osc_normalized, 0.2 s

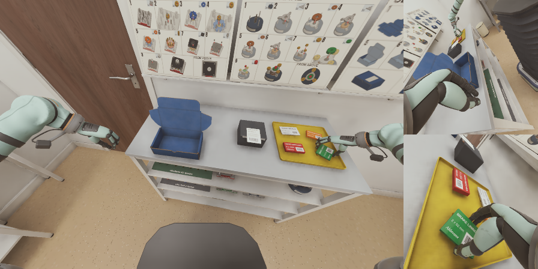R 470 -582 20, 0 0 -100, 72 69 0, 53, tips 13 6 105, 18 72 105, 4 72 105. L 410 339 138, 0 0 -100, -22 98 0, 2, tips 13 -32 104, 18 -47 106, 3 -47 105. Base. Head 0 45. Camera 117 -1 549, 65 0 -76, 0 -100 0

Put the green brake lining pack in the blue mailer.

[0.001, 0.002, 0.032, 0.000, 0.000, 0.000, 0.04, 0.000, 0.000, 0.000, 0.000, 0.000, 0.000, 0.000, 0.000, 0.000, 0.000, 0.000, 0.000, 0.000, 0.000, 0.000, 0.94, 0.000, 0.000, 0.000, 0.000, 0.000, 0.000, 0.000, 0.000, 0.000, 0.000, 0.000, 0.000, 0.000, 0.000]
